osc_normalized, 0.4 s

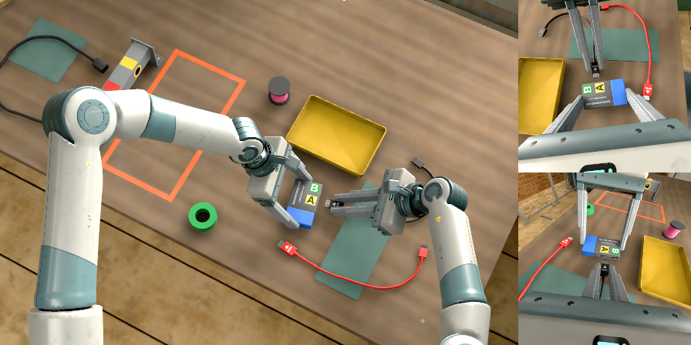R 694 118 21, -28 71 -65, 93 36 0, 19. L 650 193 23, 16 -41 -90, -93 -36 0, 99. Camera 84 -197 1734, 30 27 -92, 61 -79 -3

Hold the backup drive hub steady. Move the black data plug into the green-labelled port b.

[0.071, 0.076, 0.000, 0.000, 0.000, -0.003, 1.00, 0.004, -0.008, -0.001, 0.000, 0.000, -0.003, -0.34]
